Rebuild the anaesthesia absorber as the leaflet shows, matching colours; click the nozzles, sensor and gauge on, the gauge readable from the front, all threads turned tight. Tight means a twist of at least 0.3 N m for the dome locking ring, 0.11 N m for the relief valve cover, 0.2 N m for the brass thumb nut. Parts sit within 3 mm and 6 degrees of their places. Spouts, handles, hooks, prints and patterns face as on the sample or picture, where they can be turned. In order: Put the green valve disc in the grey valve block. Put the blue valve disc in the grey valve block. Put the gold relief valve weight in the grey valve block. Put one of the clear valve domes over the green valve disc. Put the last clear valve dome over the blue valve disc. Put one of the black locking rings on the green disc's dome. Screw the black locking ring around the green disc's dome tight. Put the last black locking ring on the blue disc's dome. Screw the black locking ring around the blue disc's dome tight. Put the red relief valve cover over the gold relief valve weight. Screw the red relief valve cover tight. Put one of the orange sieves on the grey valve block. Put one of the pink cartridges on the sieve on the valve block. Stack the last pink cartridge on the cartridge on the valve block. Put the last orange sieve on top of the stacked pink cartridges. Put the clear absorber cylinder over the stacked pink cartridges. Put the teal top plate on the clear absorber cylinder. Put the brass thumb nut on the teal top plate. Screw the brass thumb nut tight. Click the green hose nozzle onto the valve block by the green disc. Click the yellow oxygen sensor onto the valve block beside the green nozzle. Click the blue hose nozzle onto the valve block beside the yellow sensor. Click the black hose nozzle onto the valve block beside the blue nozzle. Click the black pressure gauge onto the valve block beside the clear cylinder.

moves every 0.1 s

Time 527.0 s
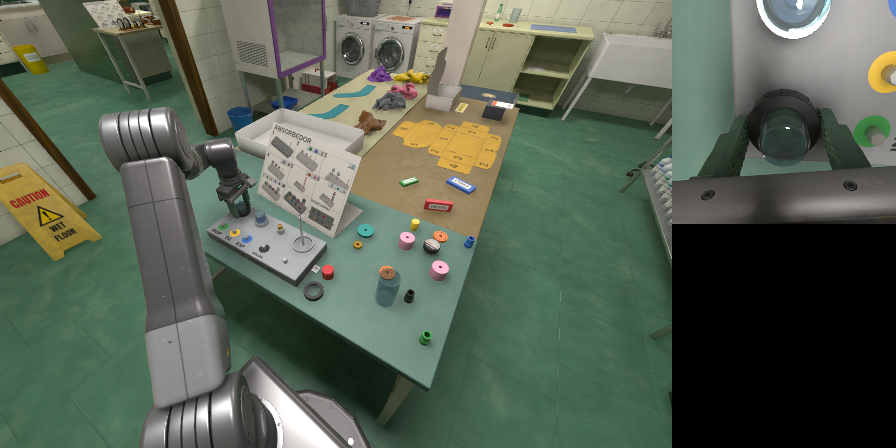C545 R415659429500600500460500408057e424551351 E448545

hold
hold
R500499499500500500510
hold
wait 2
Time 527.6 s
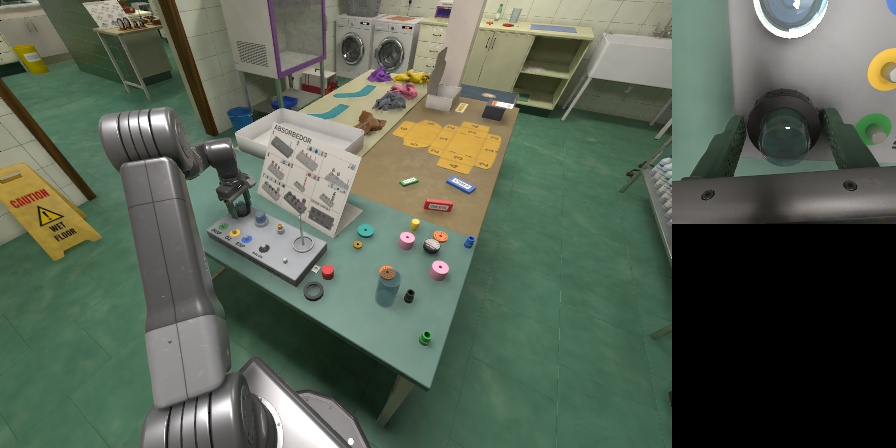C545 R415659429500600500459500409065e424551351 E448545

hold
R501499498
R501499498500488500500
R500499499500466500500
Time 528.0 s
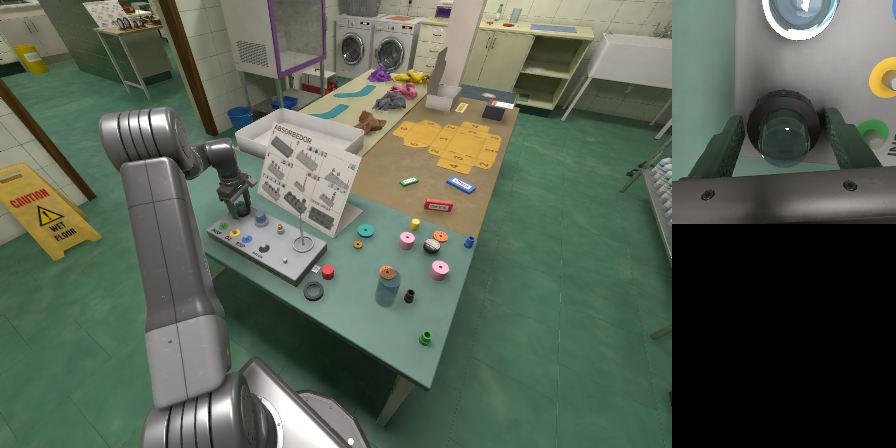C545 R415659429500600500465500406067e424551351 E448545

R500499499500450500500
R500499499500444500500
R500499499500444500500
R500499499500444500500
